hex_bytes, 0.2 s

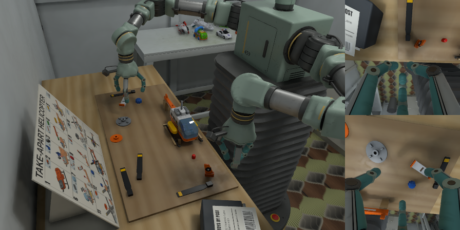R -178 591 985, 0 100 0, 3 0 100, 105, tips 0 -61 146, 53 30 147, -53 30 146. L 191 562 563, 0 100 0, -79 0 61, 23, tips 0 19 147, 17 -10 147, -17 -9 146. Base. Camera 686, 1 58 81, 100 -2 0

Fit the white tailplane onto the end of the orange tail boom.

94E9618AF8077FD5884128008008008008008008008008007FE8037FF800800800D71800800800800800800800800800800800800
